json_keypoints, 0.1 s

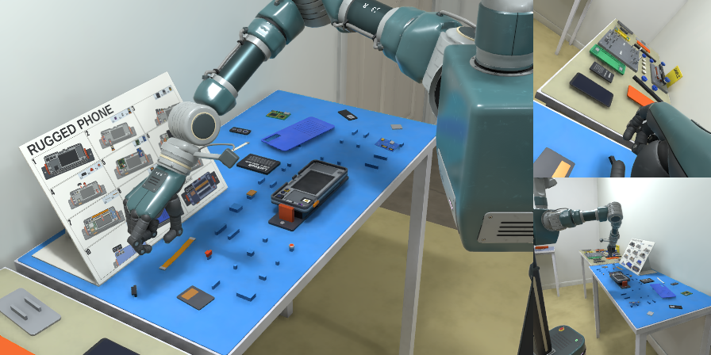R 547 -138 96, 6 8 -100, 61 79 10, 16, tips 17 25 106, 17 69 108, 6 43 74, -10 40 66, -21 39 60. Base. Camera 288 830 799, 6 -86 -50, -100 -5 -3
{"arm": {"points": [539.9, -147.3, 215.3, 536.1, -152.5, 94.1, 558.3, -123.9, 97.7], "thumb": [17.4, 24.7, 106.1], "index": [17.3, 68.9, 107.8], "middle": [5.7, 43.3, 73.8], "ring": [-9.7, 39.8, 65.9], "little": [-21.3, 39.2, 59.9]}, "base": [0.0, 0.0, 0.000]}

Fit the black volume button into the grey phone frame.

{"arm": {"points": [547.6, -147.4, 214.3, 543.8, -153.8, 93.1, 562.2, -122.6, 96.4], "thumb": [17.3, 24.5, 106.1], "index": [17.2, 69.0, 107.9], "middle": [5.7, 43.3, 74.0], "little": [-21.2, 39.3, 60.0]}, "base": [-0.1, -0.2, 0.000]}
